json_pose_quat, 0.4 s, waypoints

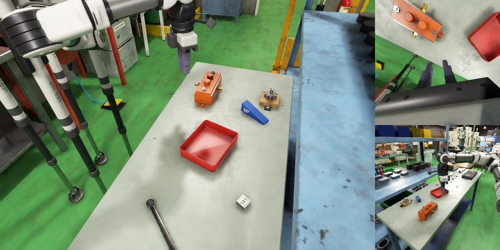R 622 -67 162, -1 -1 -100, 61 -80 0, 26. Base. Camera 820 -701 536, -21 69 -69, 96 26 -4
{"arm": {"position": [0.622, -0.067, 0.162], "rotation": [0.001, 0.948, 0.319, -0.006], "gripper": 0.026}, "base": [0.000, 0.000, 0.000]}

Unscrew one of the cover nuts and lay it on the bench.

{"arm": {"position": [0.666, -0.028, 0.136], "rotation": [0.003, 0.998, -0.064, -0.001]}}
